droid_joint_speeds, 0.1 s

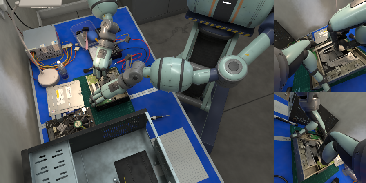R joints 27 95 -56 132 16 -33 77, 445 -375 54, 26 3 -97, 96 10 26, 0, tips 21 44 80, 18 48 125, 6 43 74, -10 40 66. L joints 75 -19 -91 57 61 -48 43, 497 -323 30, -15 -16 -98, -72 69 0, 96, tips 15 36 106, 21 -130 107, 4 -130 108, -13 -131 105. Torso joints 251. Camera 892 -16 855, -47 -21 -85, -41 91 0

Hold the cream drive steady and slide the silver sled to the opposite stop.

[-0.04, -0.05, -0.04, -0.03, -0.14, -0.01, 0.08, 1.00, 0.000, 0.000, 0.000, 0.000, 0.000, 0.000, 0.000, 0.000, 0.000, 0.000, 0.000, 0.000, 0.00, 0.00, 0.00, -0.01, 0.01, 0.00, -0.01, 0.00, 0.000, 0.000, 0.000, 0.000, 0.000, 0.000, 0.000, 0.000, 0.000, 0.000, 0.000, 0.000, 0.000]
